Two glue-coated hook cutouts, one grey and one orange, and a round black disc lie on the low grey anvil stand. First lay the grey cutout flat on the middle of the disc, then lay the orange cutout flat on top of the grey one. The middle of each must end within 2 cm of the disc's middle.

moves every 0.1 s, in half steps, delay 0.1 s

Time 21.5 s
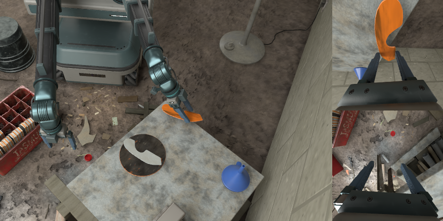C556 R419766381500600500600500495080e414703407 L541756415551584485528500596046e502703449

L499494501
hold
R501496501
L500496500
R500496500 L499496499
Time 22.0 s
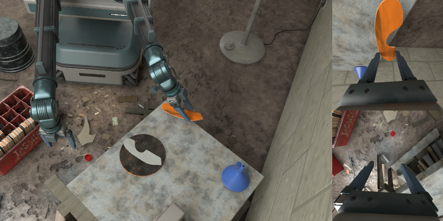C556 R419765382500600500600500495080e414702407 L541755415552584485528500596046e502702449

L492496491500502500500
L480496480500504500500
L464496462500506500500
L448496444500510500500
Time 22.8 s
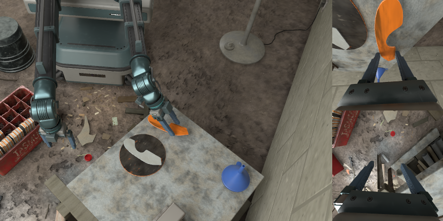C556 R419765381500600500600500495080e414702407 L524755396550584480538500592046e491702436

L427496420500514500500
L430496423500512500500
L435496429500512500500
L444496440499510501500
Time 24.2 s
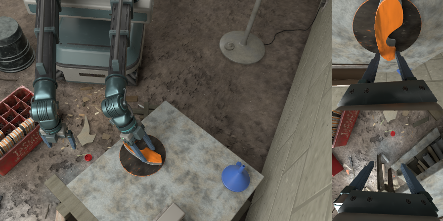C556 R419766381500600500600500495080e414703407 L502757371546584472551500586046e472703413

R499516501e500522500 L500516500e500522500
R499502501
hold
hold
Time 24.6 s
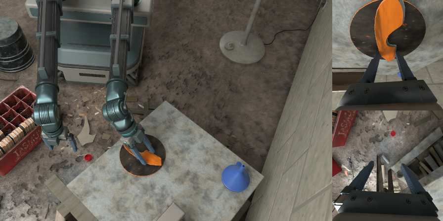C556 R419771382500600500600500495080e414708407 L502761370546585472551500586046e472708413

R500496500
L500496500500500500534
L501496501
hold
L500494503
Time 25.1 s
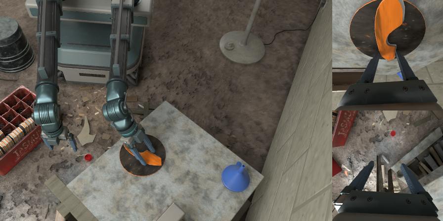C556 R419771381500600500600500495080e414708407 L502761371546585473551500586057e472708413

hold
L499496501501500499500
L500496500
hold
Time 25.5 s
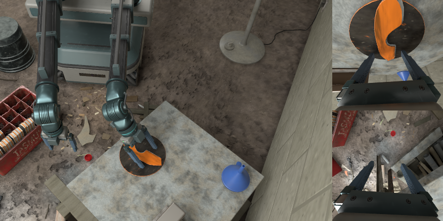C556 R419771381500600500600500495080e414708407 L502761371546585473551499586080e472708413

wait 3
R500494500 L500494500
R500486500e500490500 L499486501e500490503
R500472500e500476500 L499472501e500476503
R500456500e500464500 L500454500e498464504
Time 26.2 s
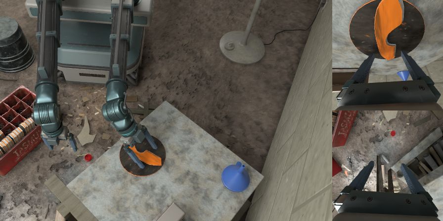C556 R419770381500600500600500495080e414707407 L502761371546585473551499586080e472707413

R500444500e500456500 L500442500e496456504
R500438503e500454500 L499438501e494454505
R500440503e500456500 L499442501e497456505
R500438500e500456500 L500442500e498456504
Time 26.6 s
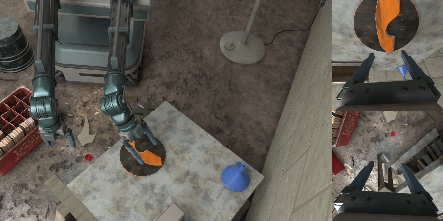C556 R419761381500600500600500495080e414698407 L502751371547584473551499586080e471698413

R500438500e499456499 L500442500e500456503
R500440500e500456500 L501444501e500456503
R499444501e500456500 L500450503e503456500
R500456500e500460500 L500462500e506460498
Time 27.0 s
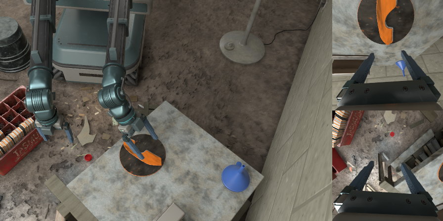C556 R419751381500600500600500495080e414688407 L502741371548583472551499586080e471688413

L500478500
hold
hold
hold
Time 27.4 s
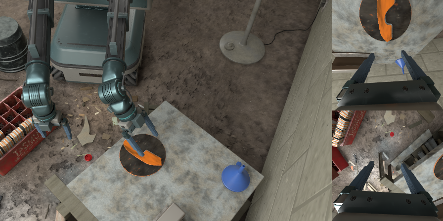C556 R419746381500600500600500495080e414683407 L502736371546584473551499586080e472683413

hold
hold
hold
hold
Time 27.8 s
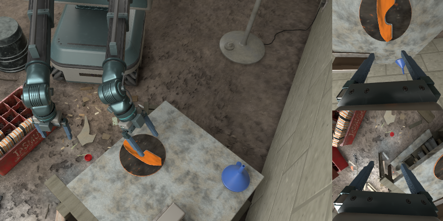C556 R419746381500600500600500495080e414683407 L502736371546584473551499586080e472683413

hold
hold
hold
hold
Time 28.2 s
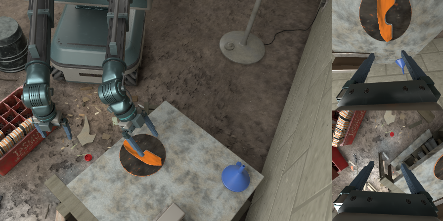C556 R419746381500600500600500495080e414683407 L502736371546584473551499586080e472683413

done
